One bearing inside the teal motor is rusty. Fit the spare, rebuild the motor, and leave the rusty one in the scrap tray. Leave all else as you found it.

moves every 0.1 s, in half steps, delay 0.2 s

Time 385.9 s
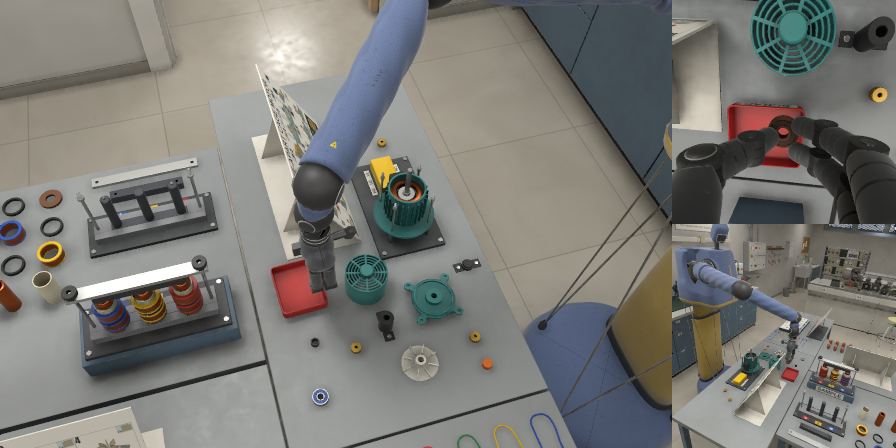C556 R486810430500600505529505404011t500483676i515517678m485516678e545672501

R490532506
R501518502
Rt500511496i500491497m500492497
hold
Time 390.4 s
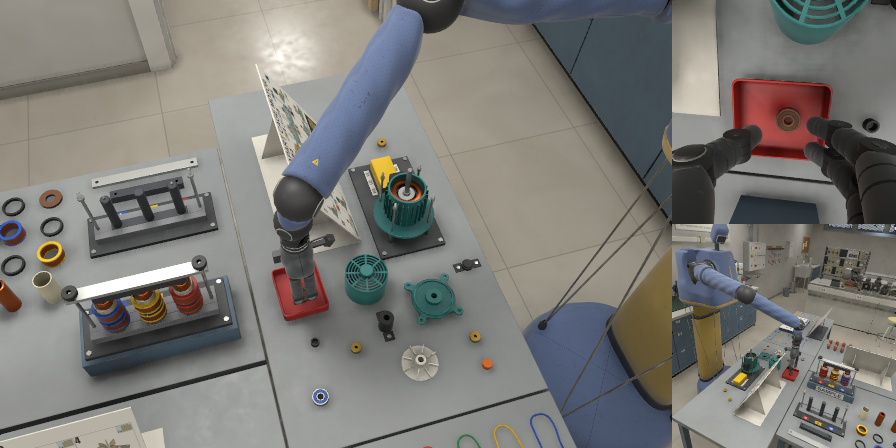C556 R479817431499600505529505405081t500448684i515550684m485551684e546677497

Rt500479494
hold
Rm500503499
R502494499t500502499i500497499m500497499
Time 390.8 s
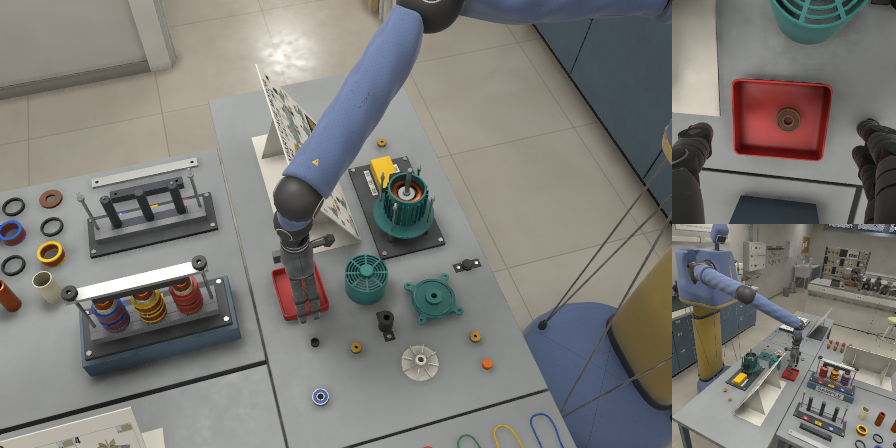C556 R479817431499600505529505405152t500410677i515589679m485589679e546677497

R502478499t500512500i500489500m500489500
R503462497i500489500
R508460482500492500500t500511500i500489500m500489500
R511470463500482500500t500507499i500490499m500490499
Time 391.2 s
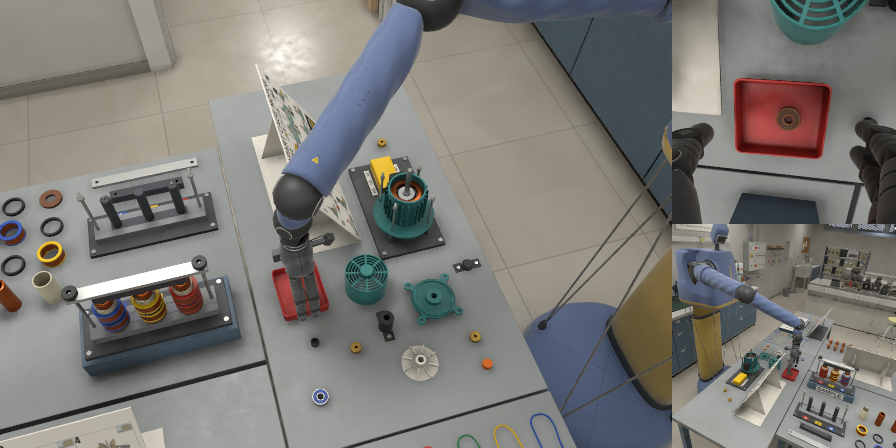C556 R479814431498600505529505405139t500419677i515580679m485580679e545674498

R515486436500466500500t500506499i500490499m500490499
R519498414497450499500t500505500i500489500m500490500
R522506405497438497500t500506500i500488500m500488500e501498418
R522510407497430497500t500507500i500487500m500488500e505500416
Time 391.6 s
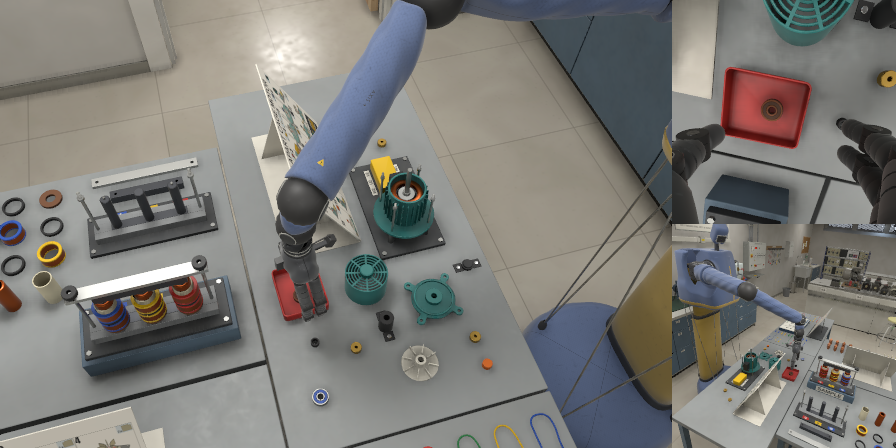C556 R481811419498600504551504414118t500427676i515568678m485568678e545672490

R522512407497426499500t500508500i500488500m500489500e507520422
R521512414497428499500t500509500i500488500m500488500e508524425
R521518414497426497500t500509500i500488497m500488499e513534419
R519522414498428496500t500509500i500488492m500488494e517542415
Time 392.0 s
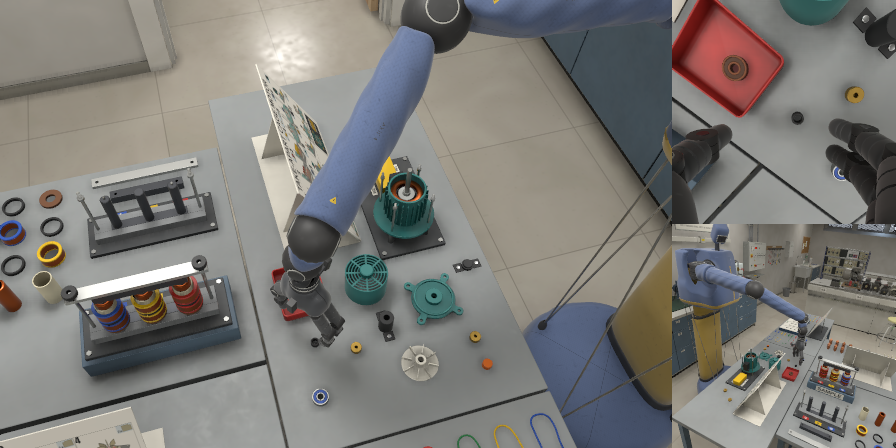C556 R485813400499600501587502451096t500436677i515553678m485555678e546672475

R520522410498428496500t500509500i500488487m500488488e521546407
R522530407499430498500t500509500i500488485m500487483e528552398
R519528414499440498500t500509498i500490490m500489488e533552400
R517532426500454500500t500512490i500497494m500497493e537558405
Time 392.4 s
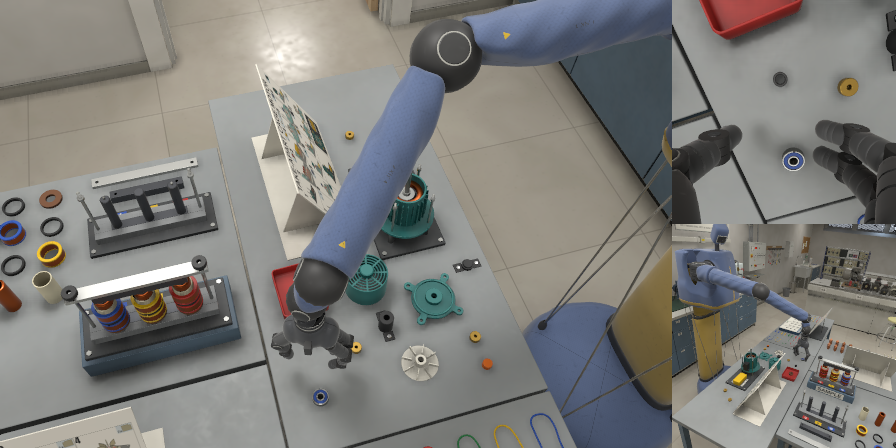C556 R489819381502600500600498502068t500447677i515537666m485537667e550680456

R516540450500470500500t500512486i500498498m500497498e532560429
R505528476500484500500t500512484i500499499
R504518494t500509494
R501502497499500503500t500503504i500495499m500495499
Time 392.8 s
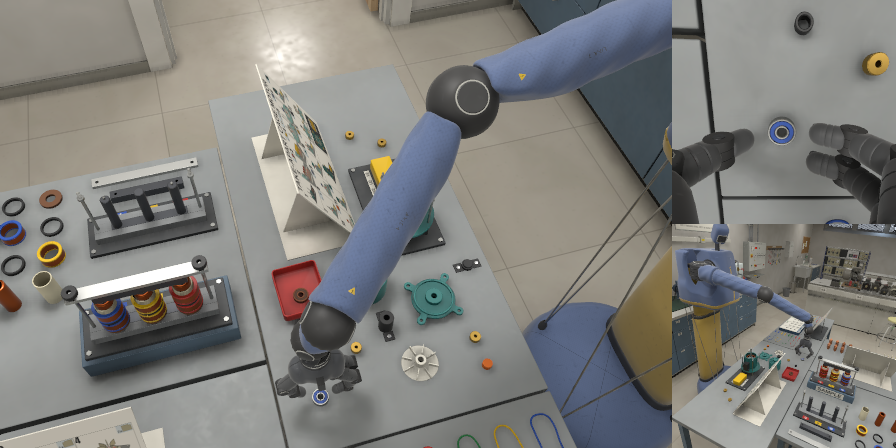C556 R492827371503600501597497526047t500462663i515532660m485532660e556689442

Rt500497503i500499500m500499500
Rt500500496
Rt500503494
hold
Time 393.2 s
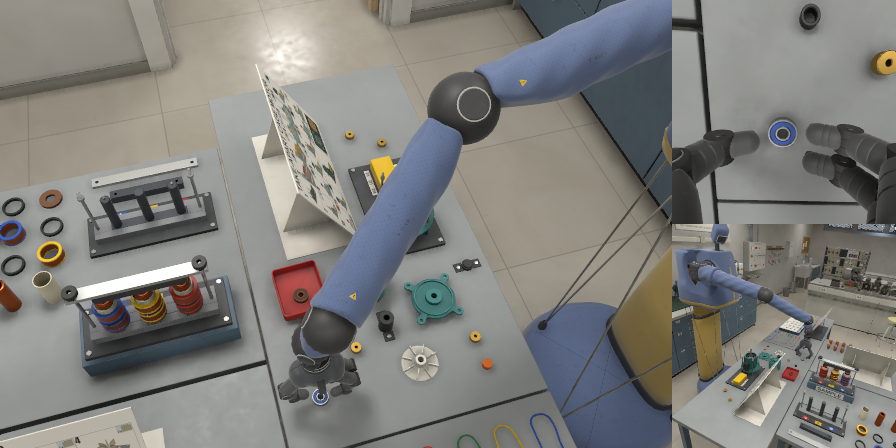C556 R491827370502600501596498526042t500465661i515530660m485530660e556689442

Ri500497499m500497499
Ri500500501m500501500
hold
R504496500i500502501
Ri500501500
R504500500
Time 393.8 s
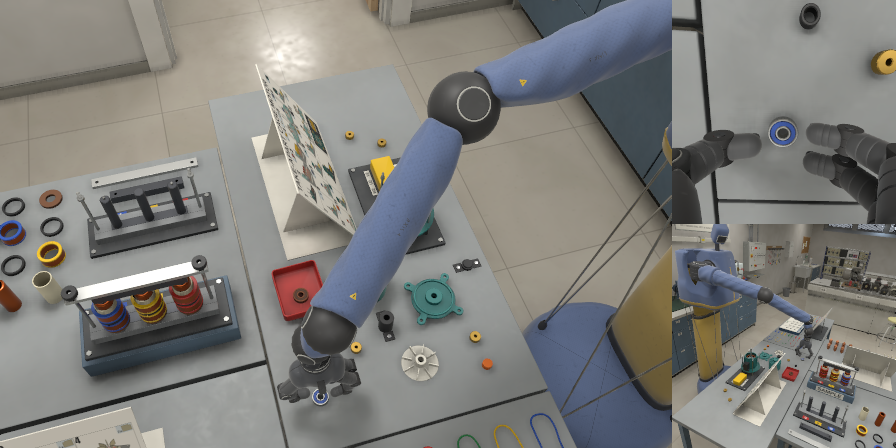C556 R491827370502600501597498526040t500467659i515530660m485530660e556689443

R504512498
R503524497e521546472
R504532494e524558469
R505532496e523552471
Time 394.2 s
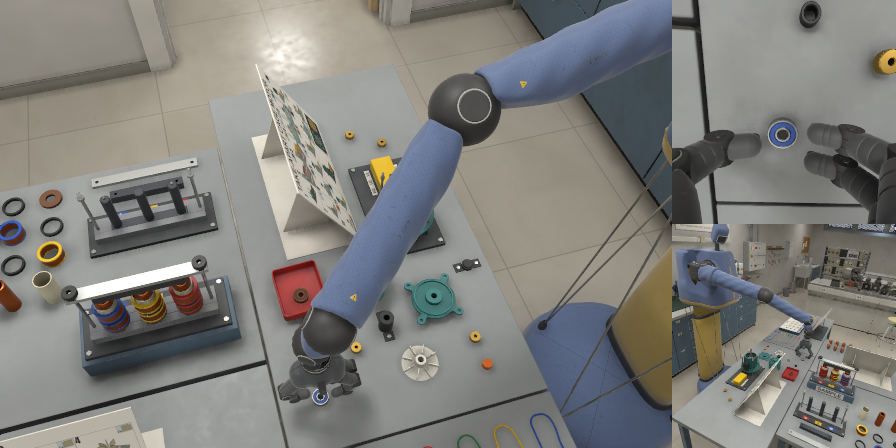C556 R491830370502600501597498526040t500468659i515530660m485531660e557692441

R506526498
R503516501
R503510503
hold
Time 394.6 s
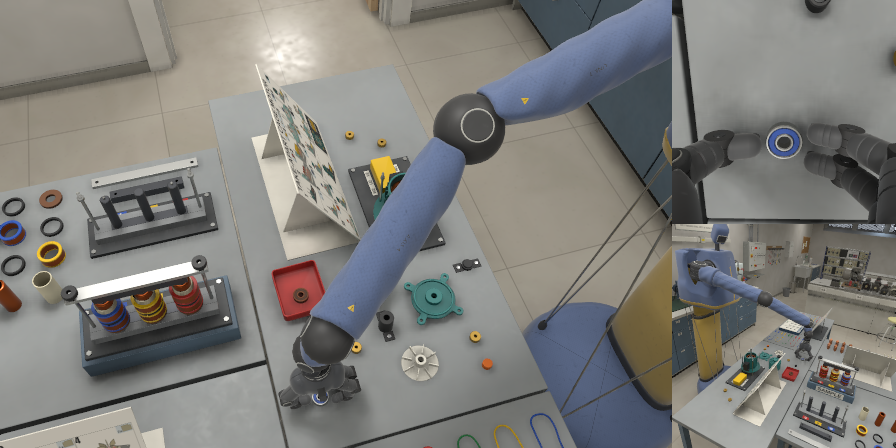C556 R491836369502600501597497526040t500468659i515530660m485531660e560699439

hold
hold
Rt500506500i500495500m500495500
hold
Ri500495500
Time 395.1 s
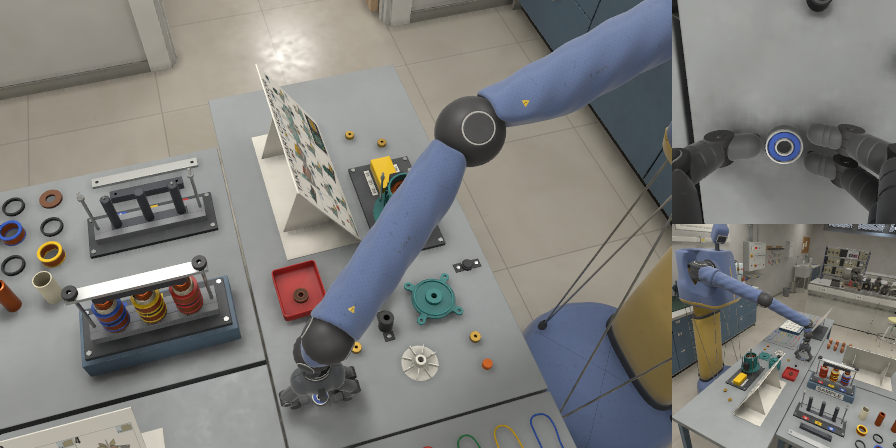C556 R491837370502600501597498526039t500469659i515530660m485530660e560699439

Rt500503500i500495500m500495500
Rt500497500i500495500m500495500
Rt500499499i500498499m500499500
Rt500504497i500496497m500497498
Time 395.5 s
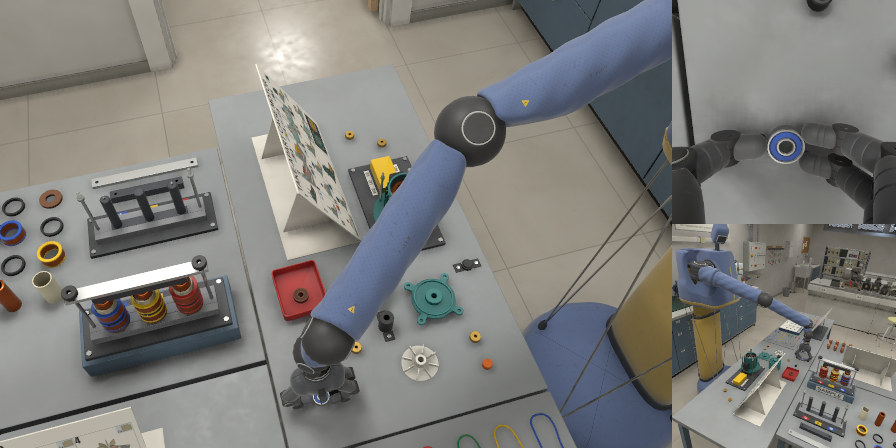C556 R491837370502600501597498526029t500473659i515524661m485525660e560699439

Rt500510495i500494496m500495497
Rt500511495i500493497m500493497
Rt500508498i500494499
Rm500494498
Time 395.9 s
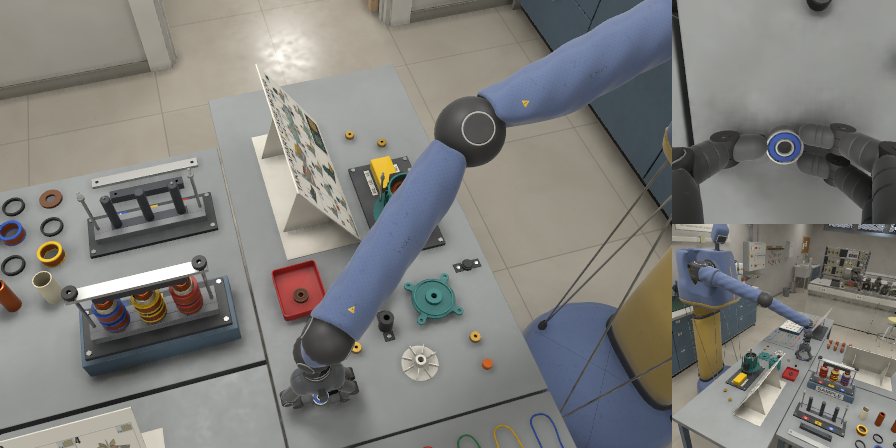C556 R491837370502600501597498526027t500474657i515523659m485524659e560699439

R504496500i500494498
hold
R504494500
R504490500
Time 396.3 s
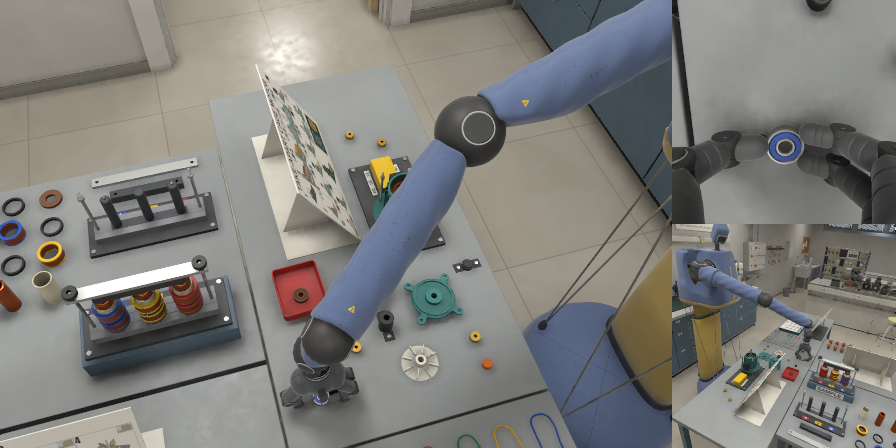C556 R491837369502600501597498526027t500474658i515523660m485524660e560699439

R504484500
R504478500
R503472501
R503470501
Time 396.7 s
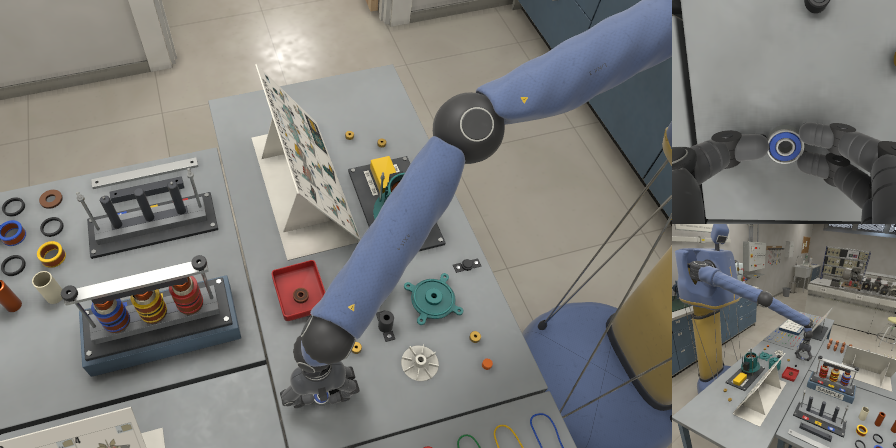C556 R492834369502600501597498526027t500474658i515523660m485524660e559697440

R504478498
R504488498
Rt500508497i500492497m500492497
Rt500509496i500491496m500491496
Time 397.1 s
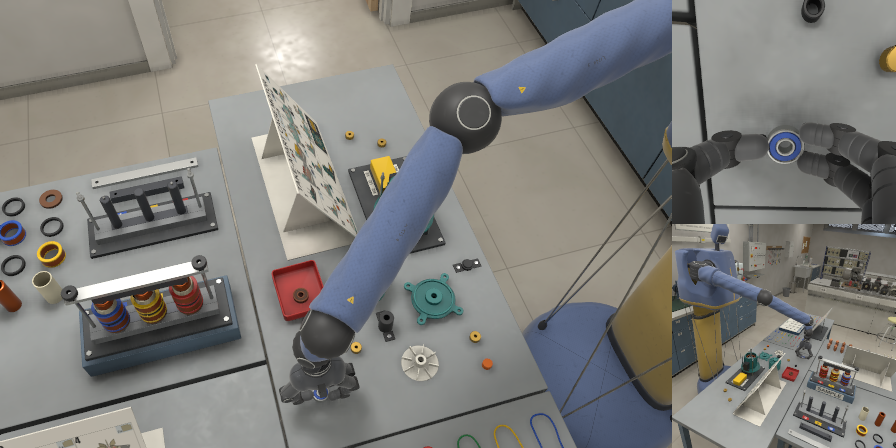C556 R492830369502600501597498526027t500474658i515523660m485524660e557694442

Rt500510496
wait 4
R509480511
R515460526
R524444553
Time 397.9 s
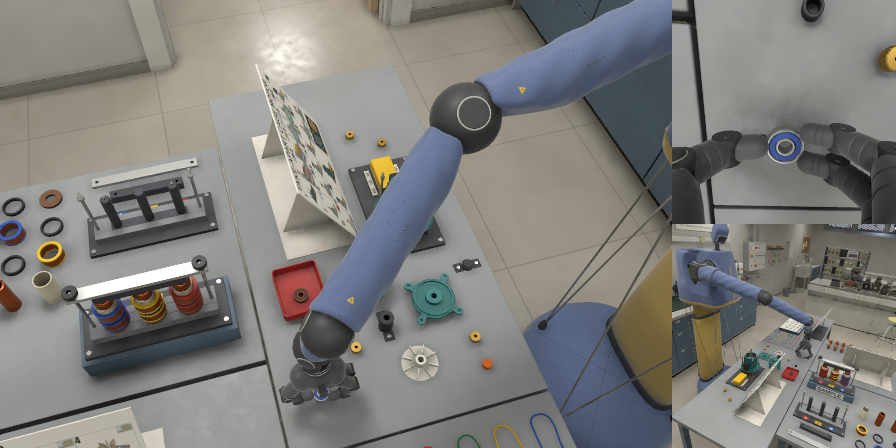C556 R492830370502600501597498526026t500474658i515523660m485524660e556693443

R534440573
R539438586
R543440590
R545442590
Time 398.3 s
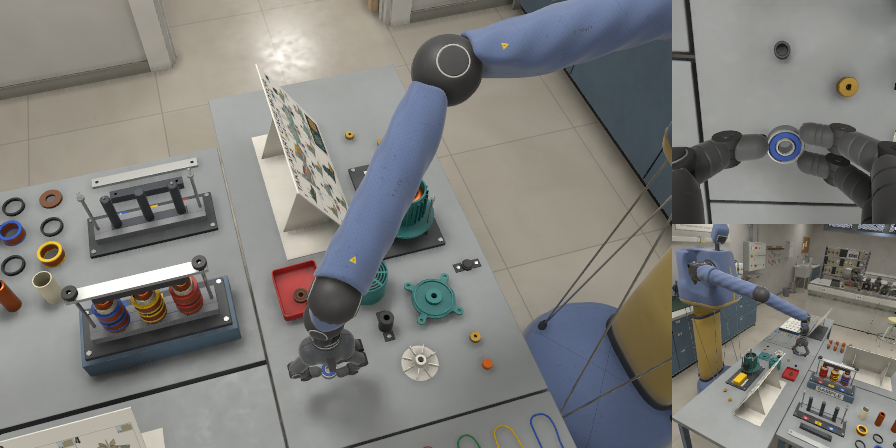C556 R498818384501600500597499526026t500474658i515523660m485524660e548681466

R545444590e488452604
R546444591
R543444590
R544446592
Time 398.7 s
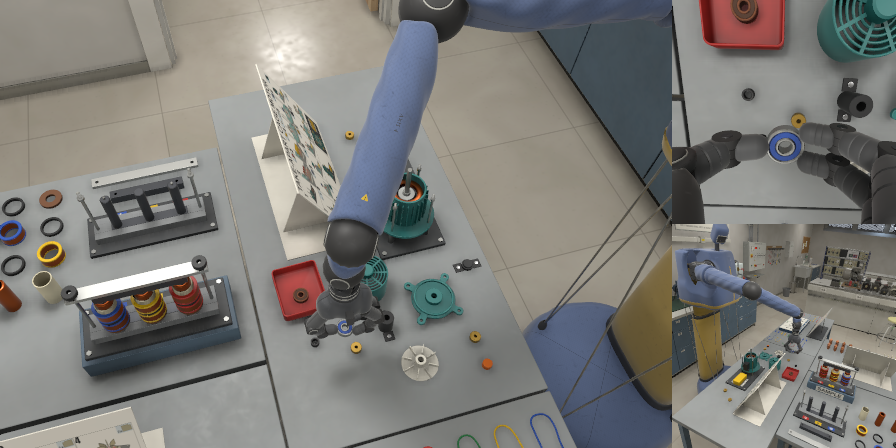C556 R507807403501600500597499526026t500474658i515523660m485524660e545669491

R544448592
R544448592
R544450592e517464595
R545450594e521462595
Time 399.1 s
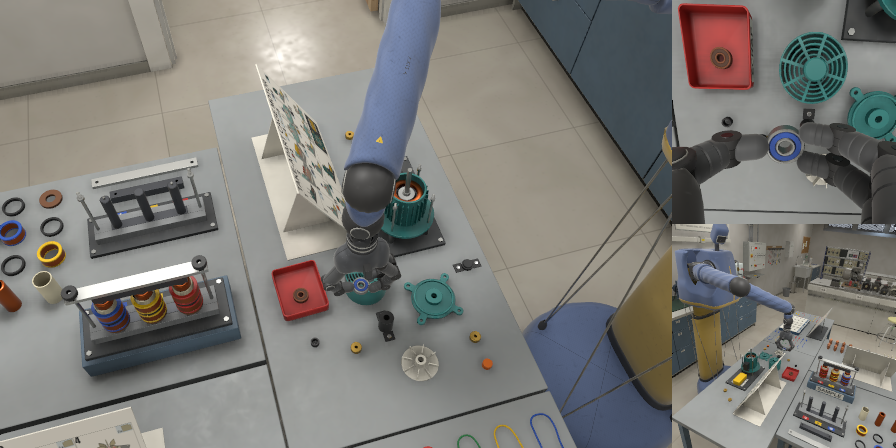C556 R515796422501600500597499526026t500474658i515523660m485524660e547661514

R545450594
R545450594
R545452594
R545454594
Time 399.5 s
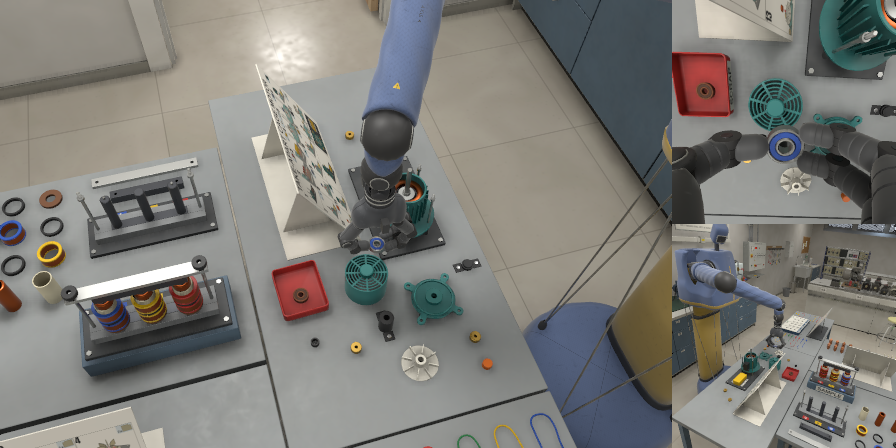C556 R524787442501600500597499526026t500474658i515523660m485524660e553653535

R547456593e543476595
R547458595e548474591
R546460596
R545466594
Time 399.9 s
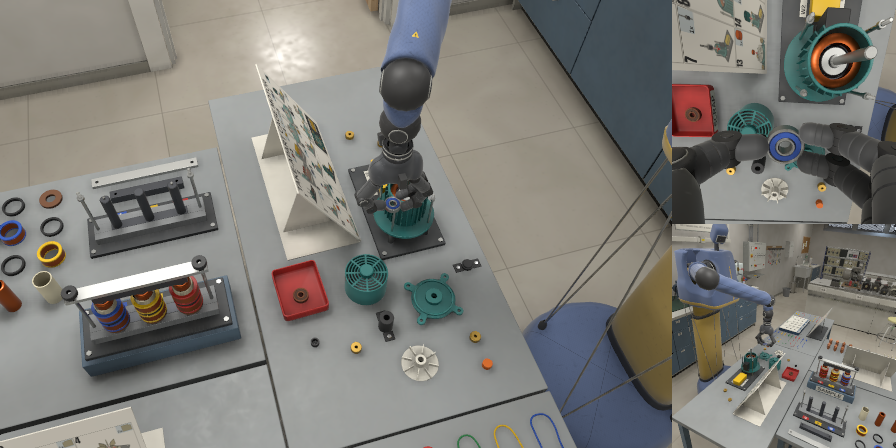C556 R533778462501600500597499526026t500474658i515523660m485524660e562648556

R542472589
R535490570
R525506546501500497500
R514520523
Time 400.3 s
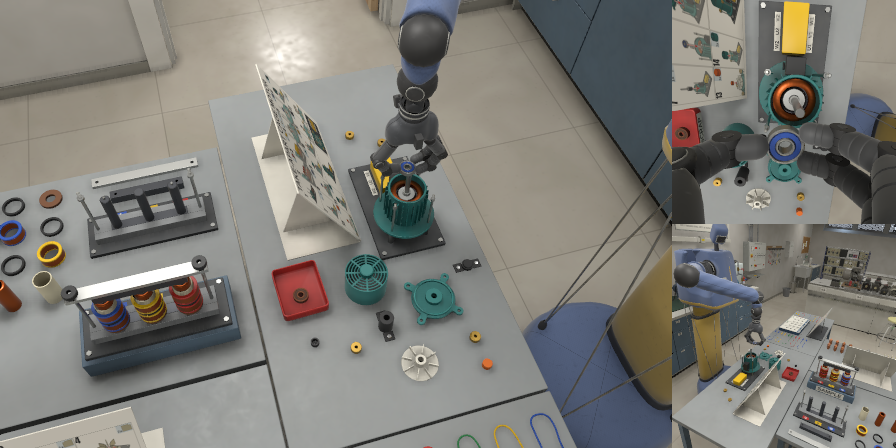C556 R542773480501600500597499526026t500474658i515523660m485524660e574647574

R505524507e498512501
R502518499
hold
hold
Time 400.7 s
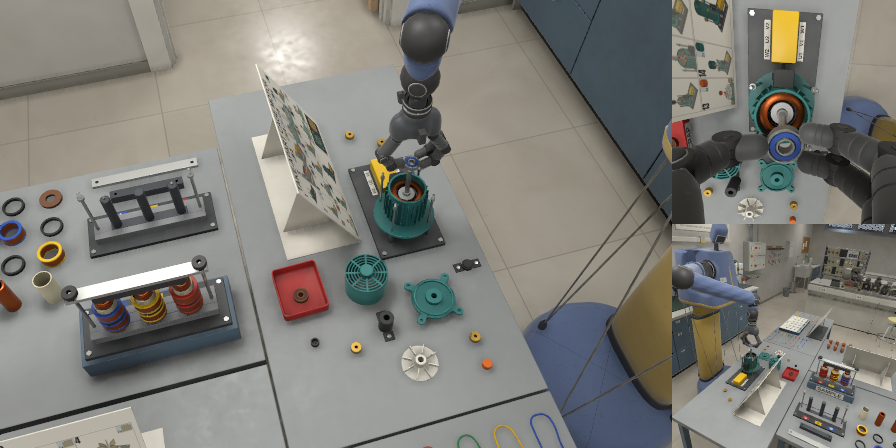C556 R543778483503600501597497526026t500474658i515523660m485524660e574649576

hold
hold
hold
R502496495
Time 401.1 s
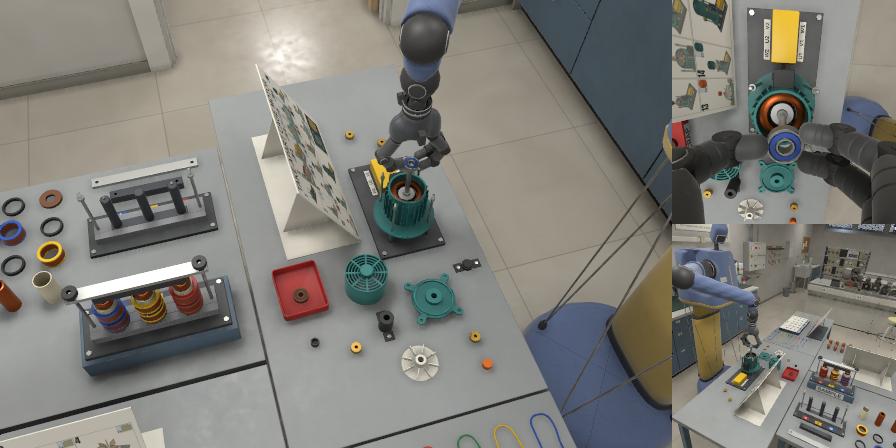C556 R543778484502600501597498526026t500474658i515523660m485524660e574649576

R502496495
hold
R501496497
Rt500509497m500490495
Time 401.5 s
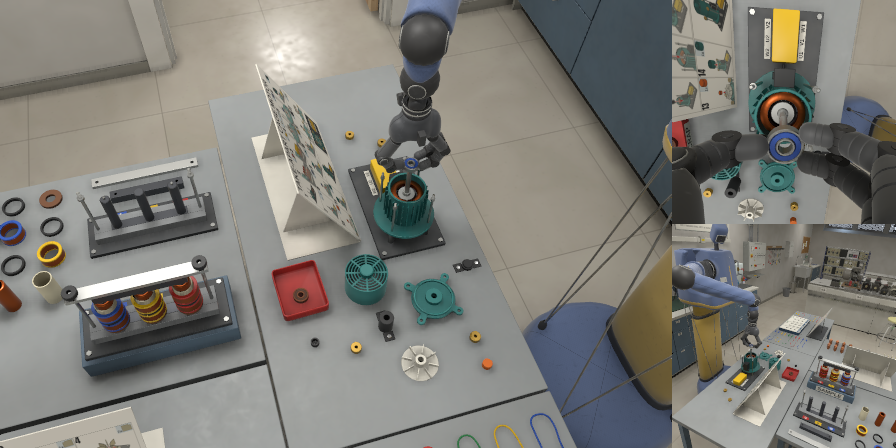C556 R543778483502600501597498526026t500474658i515523660m485524660e574649576

hold
R504502498
R504510498
R502514499
R502512499
R504510498
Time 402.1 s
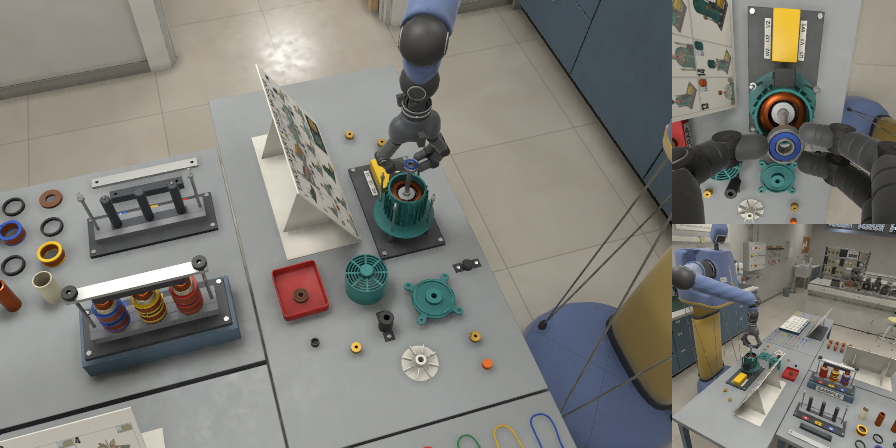C556 R543779483502600501597497526026t500474658i515523660m485524660e574650575

R504514498
R502518499
R502526499
R503530497
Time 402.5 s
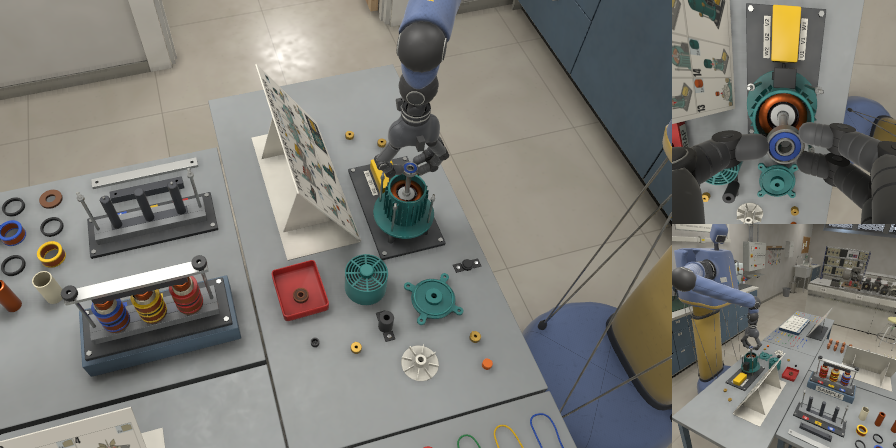C556 R543783483503600501597497526026t500474658i515523660m485524660e573652575

R504530498e495514493
R504530498
R504530498
R502528499
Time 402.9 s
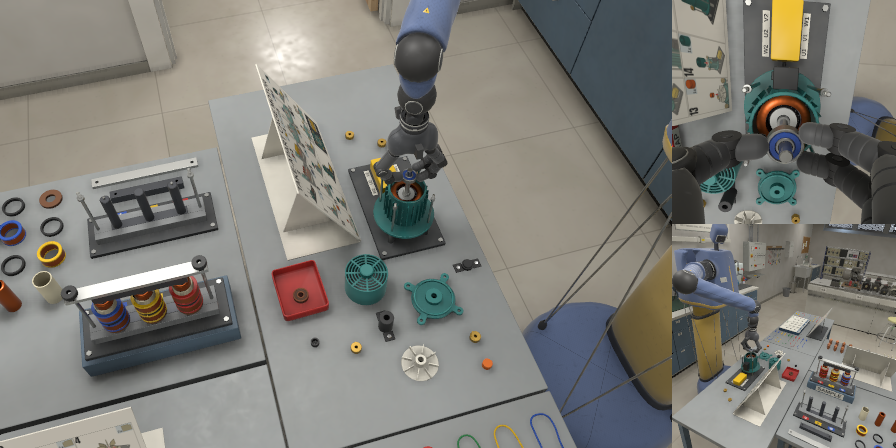C556 R543790483503600501596497526026t500474658i515523660m485524660e572655573

R502530499
R504526498
R504518498
R504508498
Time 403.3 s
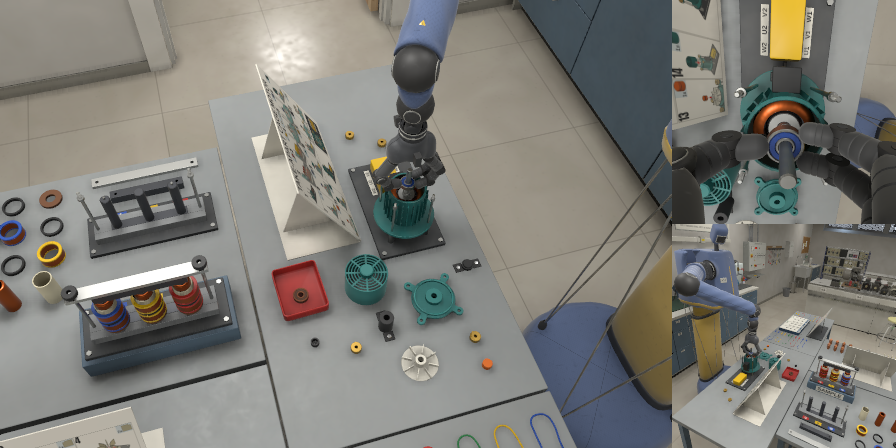C556 R543797483503600501597497526026t500474658i515523660m485524660e570659572

hold
hold
R502500499t500507497i500493496m500492496
Rt500502499i500497499m500497499
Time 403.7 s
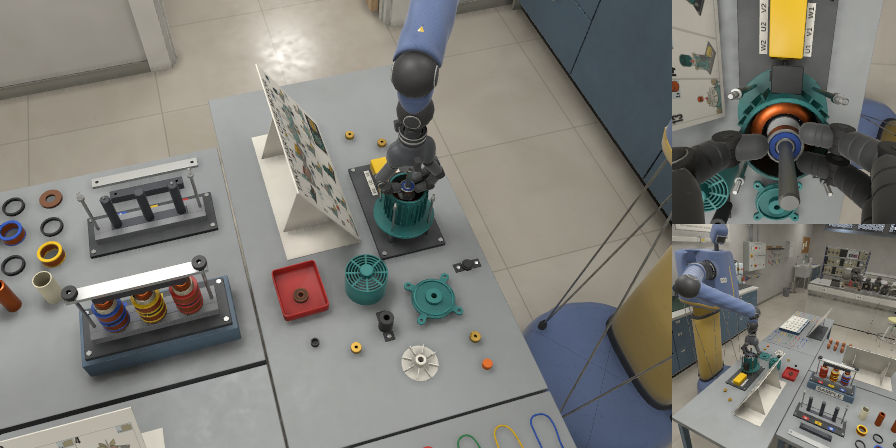C556 R543798483502600500597498526026t500474658i515523660m485524660e570660572

Rt500499500i500501500m500501500
Rt500497500i500502500m500502500
Rt500496500i500503500m500504500
Rt500495501i500504500m500504500
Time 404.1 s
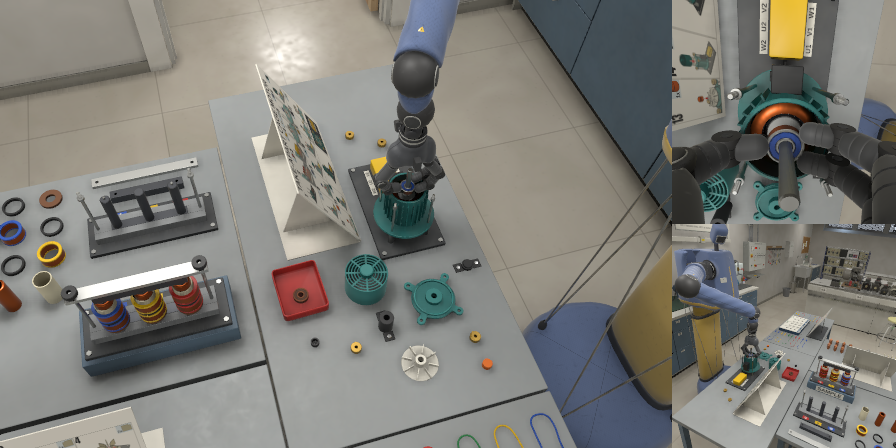C556 R543799483502600500597498526028t500474658i515524660m485524660e571660572

Rt500495501
Rt500495502
Rt500495502
Rt500495502
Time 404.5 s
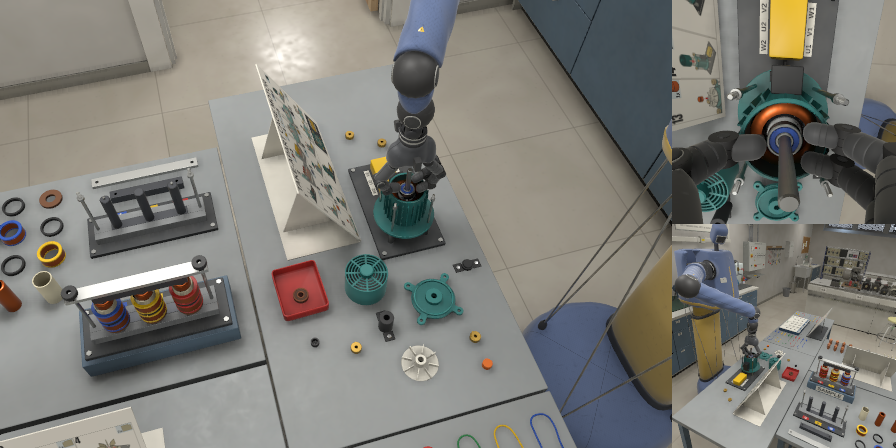C556 R543799483502600500597498526035t500471657i515528660m485529660e571660572

Rt500495502
Rt500495502
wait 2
R501478497t500489505i500509504m500508504
R501454497t500481514i500517516m500517516
R501436497t500473518i500524517m500524517e510466509
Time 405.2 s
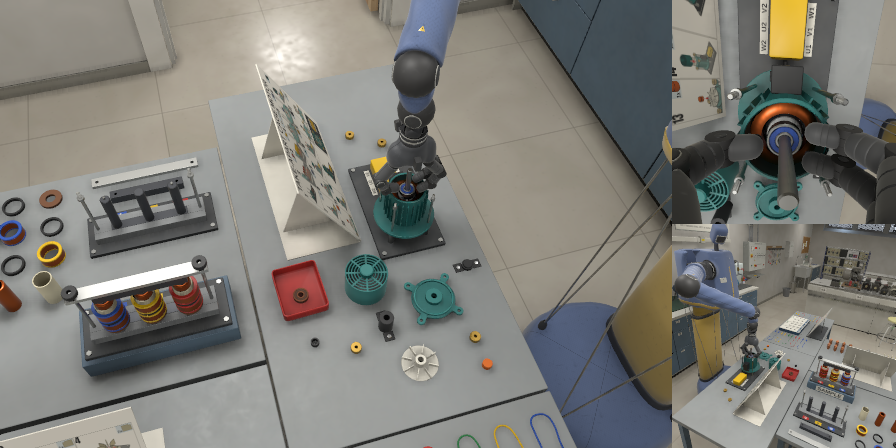C556 R543797483502600500597498526042t500466659i515530661m485530661e571659573

R504430498t500477513i500521511m500521511e510462509
R504426498t500479506i500523504m500523504
R504430494m500517501
R508446482502508499500
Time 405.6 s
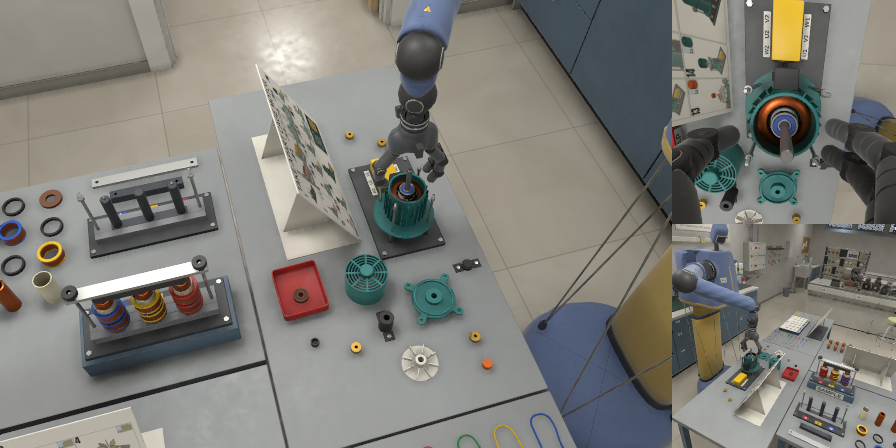C556 R542783483502600500597498526098t500436677i515557678m485557677e573652575

R511462463502518499500
R519488434502534499500
R525508412500548500500i500501500e458508439
R528526400500560500500e451518427
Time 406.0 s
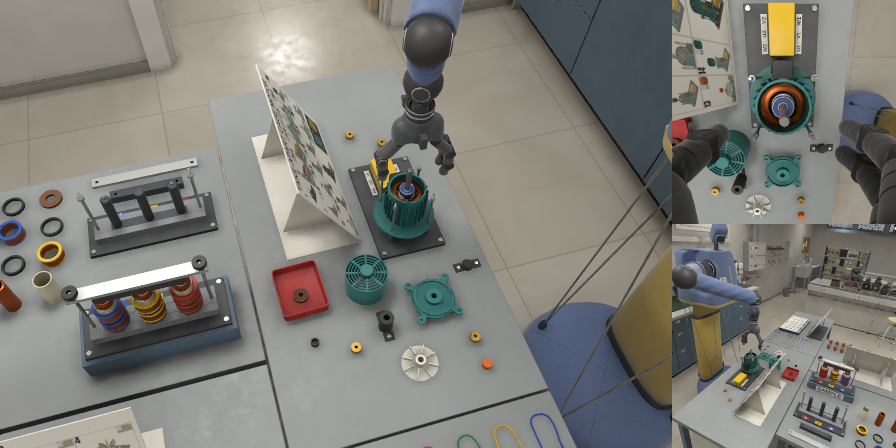C556 R545776476502600500599498513115t500430677i515568678m485568678e571649571

R529536397500568500500e451530421
R529546402500574500500e453542422
R527550407501578502500e458550429
R527556411499580503500e464558426
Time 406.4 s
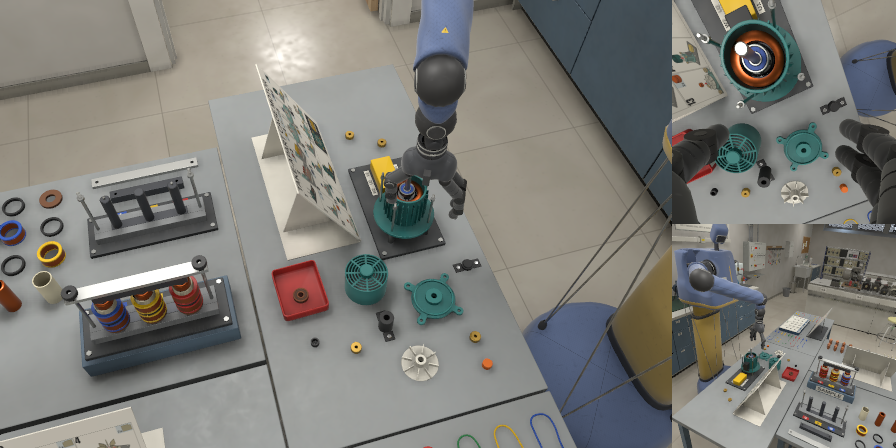C556 R550784455502600500594498466116t500430677i515568678m485568678e560654553

R526564416499578503500e468562427
R525570419498576501500e471570430
R522574426498570501500e477572434
R517584441500560500500e486578443
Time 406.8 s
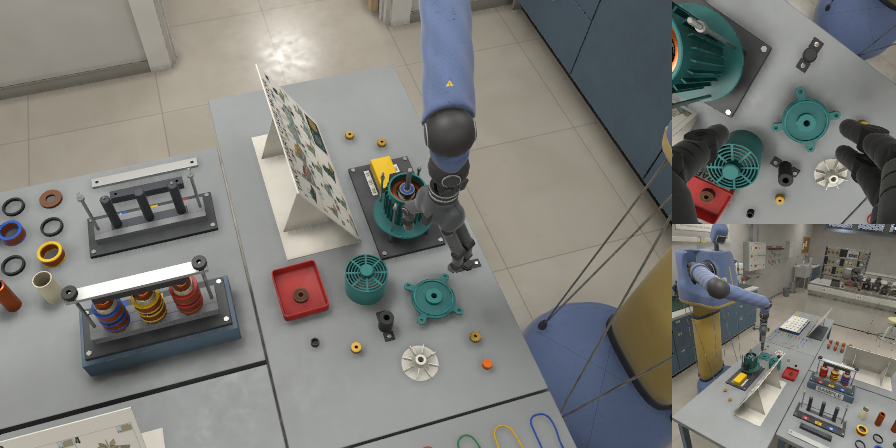C556 R555797437501600499560499420116t500430677i515568678m485568678e552666536

R514586455501550502500e491578456
R509568475499532503500e499558477
R507552491498516501500e502542495
R502524499
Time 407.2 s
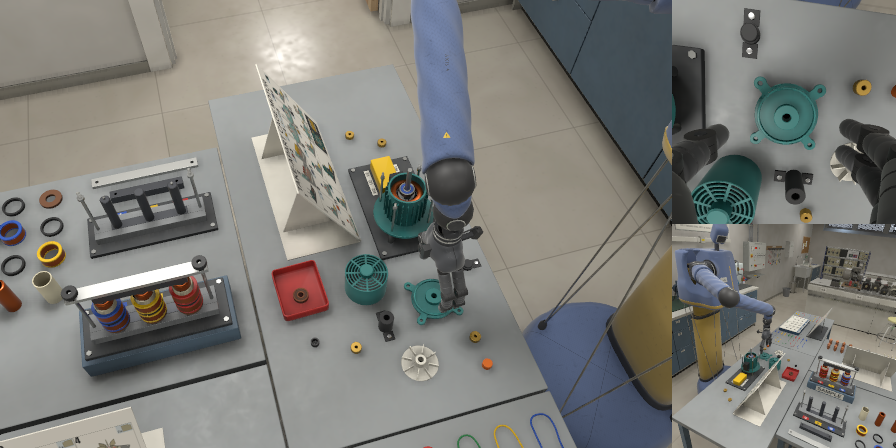C556 R558815427501600500528499404116t500430677i515568678m485568678e549681524

R503508501498502501500
hold
hold
hold
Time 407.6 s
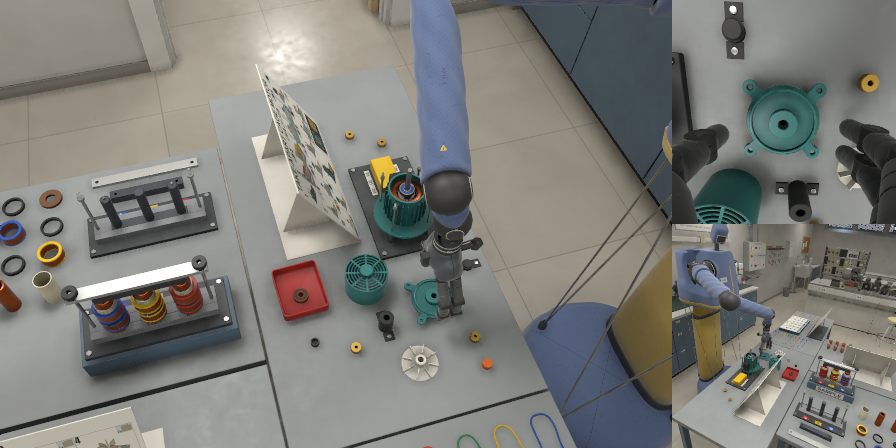C556 R557818427501600498525498403116t500430677i515568678m485568678e550683524

hold
hold
R503498501
hold
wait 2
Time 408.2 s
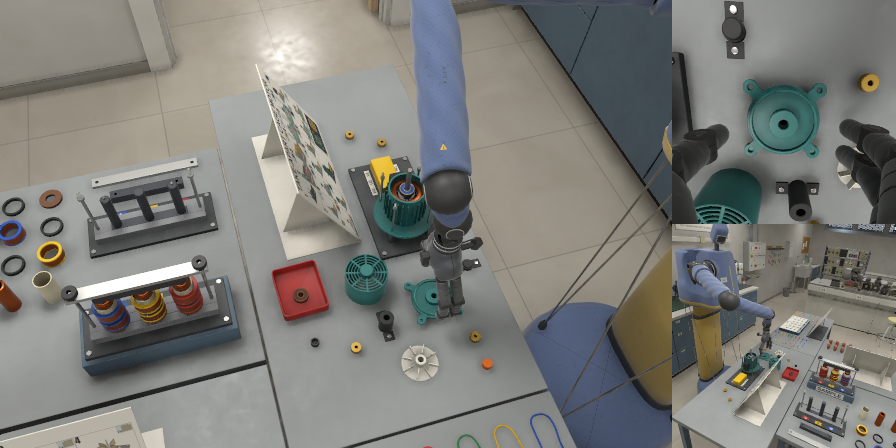C556 R557818428501600498525498403116t500430677i515568678m485568678e550683525

R504514498
R504532498
R504540498501498502500
R501538497
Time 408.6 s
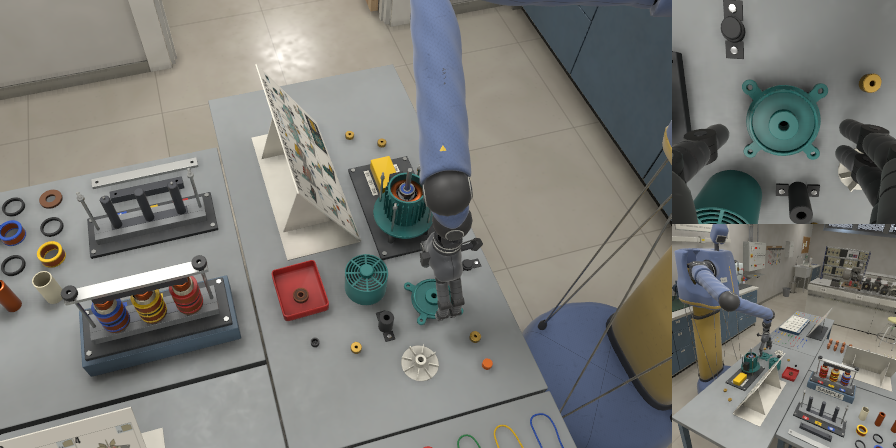C556 R558821428501600498525498403116t500430677i515568678m485568678e550685524

R502534499
R504530498
R502522499e501514497
R502520499500500500500e500512496
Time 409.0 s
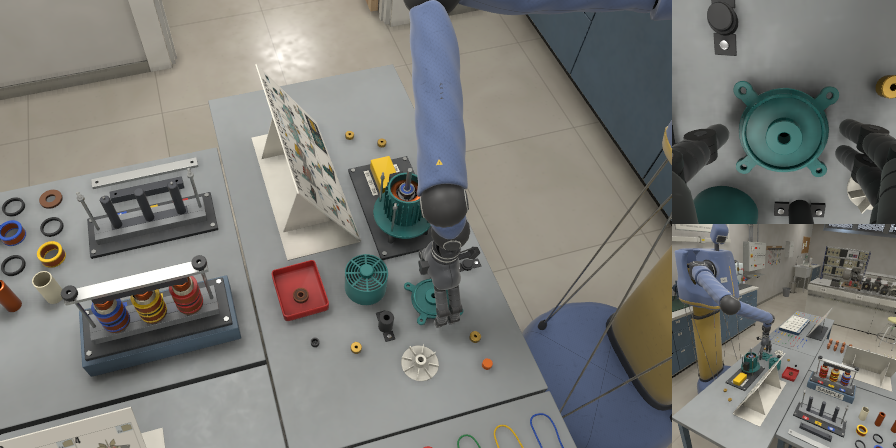C556 R558829428500600499526499404116t500430677i515568678m485568678e550691523

R502512499
R503502497
hold
hold
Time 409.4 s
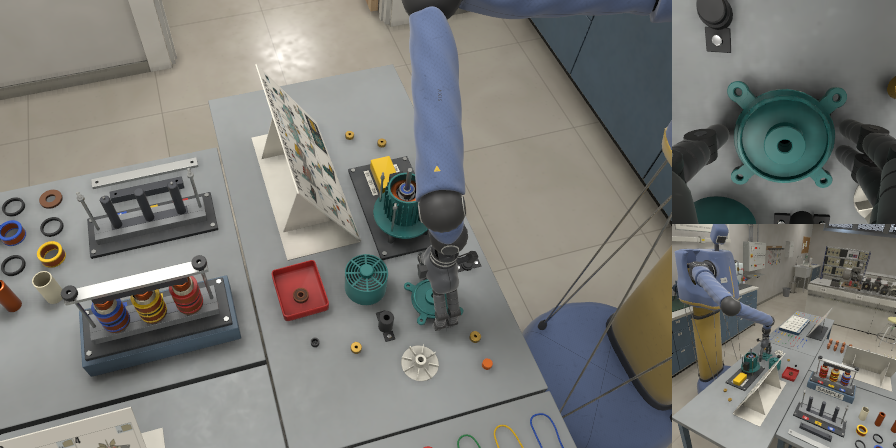C556 R558832428501600499526499404116t500430677i515568678m485568678e550692522

R502498499t500505500i500497500m500495500
Ri500496500
Rt500505500i500496500m500494500
Ri500496500m500494500
Rt500502500i500495500m500494500
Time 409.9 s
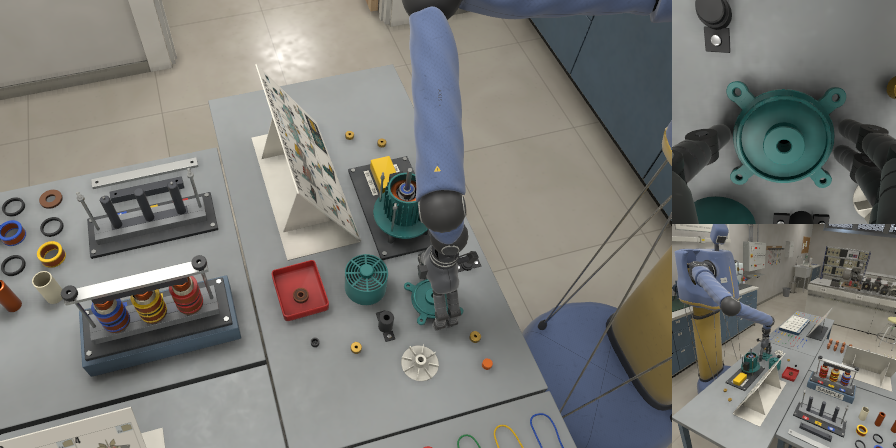C556 R558832427500600499526499404109t500434677i515566678m485565678e550692522

Rm500494500
Rt500503500i500495500m500494500
Rt500503500i500495500m500499500
Rt500504500i500495500
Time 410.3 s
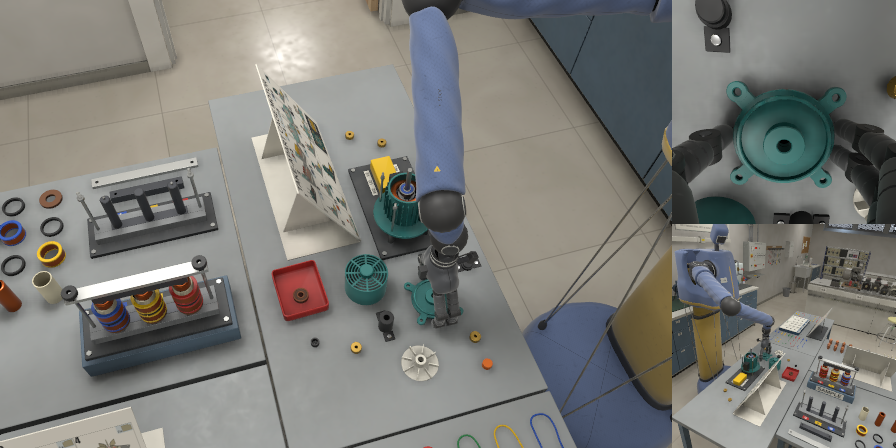C556 R558832427500600499526499404100t500437676i515560678m485558678e550692522

Rt500499500i500495500
Rt500505500i500496500m500494500
Rt500511500i500492500m500490500
Rt500517500i500489500m500486500
Ri500489500
Rt500518500i500487500m500486500
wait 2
R502494499
R502488499
R504480498
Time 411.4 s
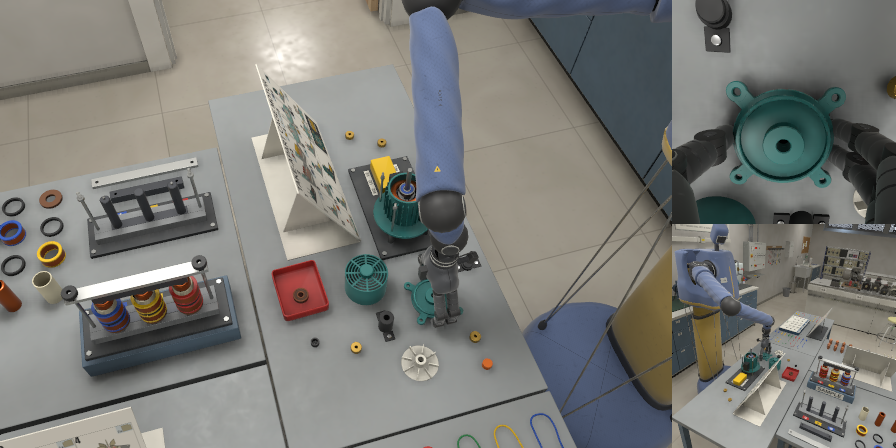C556 R558832427500600499526499404096t500438677i515557678m485557678e550692522

R504472498
R501470497
R501472497
R502480499
